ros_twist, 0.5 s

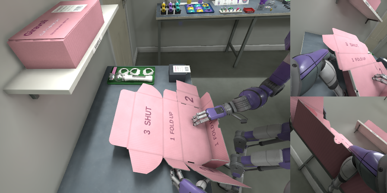R 374 158 806, 50 24 -83, 57 63 53, 88, tips 15 -8 124, 21 98 126, 4 93 124, -12 93 122. L 352 458 894, 15 -80 -57, -97 -23 6, 96, tips 13 19 119, 20 -106 124, 4 -112 122, -12 -112 119. Base. Camera 374 705 1552, 37 -58 -73, -88 -48 -6

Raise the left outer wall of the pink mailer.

right_twist: {linear: {x: 0.000, y: 0.000, z: 0.000}, angular: {x: 0.00, y: 0.00, z: 0.00}}
right_gripper: {position: 0.083}
right_thumb: {thumb_x: 0.001, thumb_y: 0.008, thumb_z: 0.003}
right_index: {index_x: 0.000, index_y: -0.003, index_z: 0.002}
right_middle: {middle_x: 0.000, middle_y: -0.001, middle_z: 0.000}
right_ring: {ring_x: 0.000, ring_y: 0.000, ring_z: 0.000}
left_twist: {linear: {x: 0.004, y: -0.080, z: 0.009}, angular: {x: 0.12, y: -0.29, z: -0.26}}
left_gripper: {position: 0.096}
left_thumb: {thumb_x: -0.002, thumb_y: 0.011, thumb_z: -0.004}
left_index: {index_x: 0.001, index_y: -0.015, index_z: -0.006}
left_middle: {middle_x: 0.000, middle_y: -0.009, middle_z: -0.003}
left_ring: {ring_x: 0.000, ring_y: -0.003, ring_z: -0.002}
cmd_vel: {linear: {x: 0.000, y: 0.000}, angular: {z: 0.000}}
